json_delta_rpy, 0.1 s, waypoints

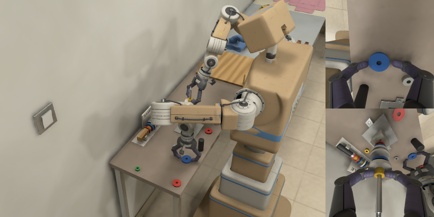R 359 26 187, 27 32 -91, -77 64 0, 17, tips 0 -18 130, 0 16 130. L 273 228 3, 0 0 -100, 98 18 0, 51, tips 0 35 134, 0 -33 134. Base. Camera -216 1265 1275, 39 -66 -64, -87 -49 -2

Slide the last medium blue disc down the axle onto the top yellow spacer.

{"right": {"position": {"x": -0.9, "y": -1.4, "z": 2.0}, "grip": 0.19, "thumb": {"thumb_x": 0.0, "thumb_y": -4.7, "thumb_z": 0.1}, "index": {"index_x": 0.0, "index_y": 4.3, "index_z": 0.2}}, "left": {"position": {"x": -1.4, "y": -0.1, "z": -3.1}, "rotation": {"roll": -0.1, "pitch": 0.3, "yaw": 0.0}, "grip": 0.33, "thumb": {"thumb_x": 0.0, "thumb_y": -4.6, "thumb_z": -1.4}, "index": {"index_x": 0.0, "index_y": 5.8, "index_z": -1.3}}, "base": {"forward": 0.1, "left": -0.2, "turn_left": 0.0}}
